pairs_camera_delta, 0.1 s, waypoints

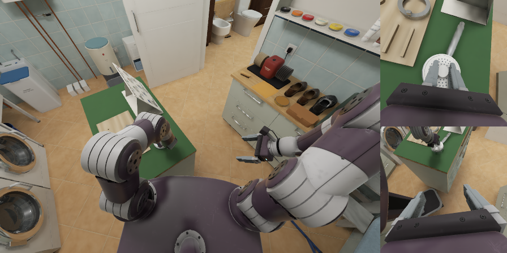R 235 98 628, -61 15 78, 40 -79 46, 94. L -195 78 921, -41 0 91, 78 -53 35, 27. Base. Camera 870, 0 -55 -83

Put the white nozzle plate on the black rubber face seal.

R: position x=+0 y=+0 z=+0 | L: position x=+0 y=+1 z=+2 rotation rx=+0.9 ry=-0.8 rz=+0.6 grip=-10 | base forward=+0 left=+0 turn_left=+0.0
